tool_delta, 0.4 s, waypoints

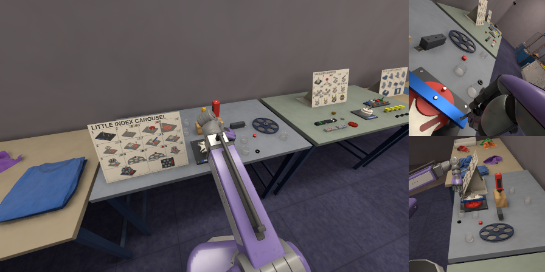R 120 536 535, 4 100 0, 96 -4 28, 3, tips 15 40 121, 23 61 122, 6 56 123, -8 30 70, -17 31 62. Base. Camera 644, 0 67 74, 100 0 0

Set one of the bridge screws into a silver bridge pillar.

R501498531500500500497t500502499i499499500m500498499r500500499l500500501 B500500500
